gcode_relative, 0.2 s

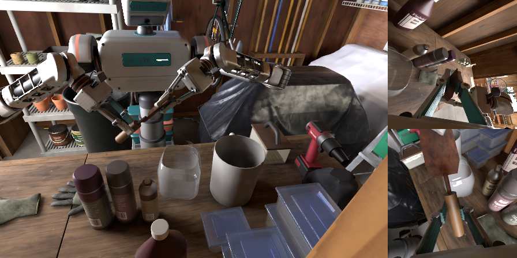R 478 -72 222, 27 67 -69, 93 -37 0, 29. L 530 36 324, 52 -76 -39, -28 -58 77, 12. Camera 1094 -1 642, -79 19 -58, 20 98 5

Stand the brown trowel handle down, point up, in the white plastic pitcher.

T1 G91 G1 X0.2 Y0.0 Z-0.4 A0.0 B0.0 C0.0 S68.0
T2 G91 G1 X0.0 Y0.0 Z0.0 A0.0 B0.0 C0.0 S0.0
